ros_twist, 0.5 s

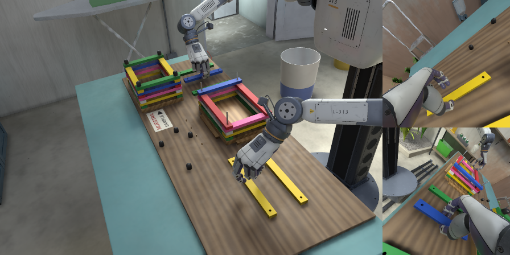R 431 -427 43, 0 0 -100, 9 100 0, 20, tips 15 29 124, 24 65 125, 6 64 125, -10 40 65, -22 39 59. L 620 184 65, 0 0 -100, -100 10 0, 36, tips 14 -21 124, 24 -72 125, 6 -72 125, -10 -40 66, -22 -40 60. Base. Camera 999 694 756, -31 -72 -63, -88 46 -10

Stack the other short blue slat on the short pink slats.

right_twist: {linear: {x: 0.027, y: 0.180, z: 0.130}, angular: {x: 0.00, y: 0.00, z: 0.00}}
right_gripper: {position: 0.004}
right_thumb: {thumb_x: 0.000, thumb_y: 0.010, thumb_z: -0.004}
right_index: {index_x: -0.001, index_y: -0.009, index_z: -0.003}
right_middle: {middle_x: 0.000, middle_y: -0.007, middle_z: -0.003}
right_ring: {ring_x: 0.000, ring_y: 0.000, ring_z: -0.009}
right_little: {little_x: 0.002, little_y: 0.001, little_z: -0.005}
left_twist: {linear: {x: 0.000, y: 0.000, z: 0.000}, angular: {x: 0.00, y: 0.00, z: 0.00}}
left_gripper: {position: 0.036}
left_thumb: {thumb_x: 0.000, thumb_y: 0.000, thumb_z: 0.000}
left_index: {index_x: 0.000, index_y: 0.000, index_z: 0.000}
left_middle: {middle_x: 0.000, middle_y: 0.000, middle_z: 0.000}
left_ring: {ring_x: 0.000, ring_y: 0.000, ring_z: 0.000}
left_little: {little_x: 0.000, little_y: 0.000, little_z: 0.000}
cmd_vel: {linear: {x: 0.000, y: 0.000}, angular: {z: 0.000}}
